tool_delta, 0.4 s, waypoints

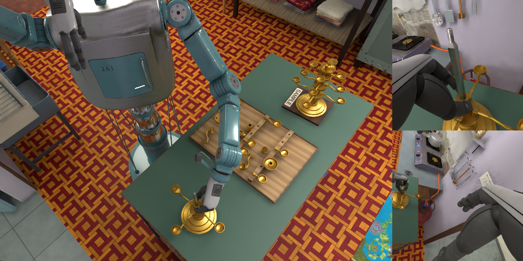R -331 484 579, 0 100 0, 15 0 -99, 96, tips 15 -12 123, 21 106 124, 4 106 125. L -58 969 314, -52 85 -2, -5 -1 100, 10, tips 16 -28 124, 16 -61 125, 7 -45 63. Base. Camera 1939, -5 84 54, 100 7 0

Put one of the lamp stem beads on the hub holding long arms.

R500500500500500500500 L495500506500500500490t501485496i502514495m500500501 B500500500
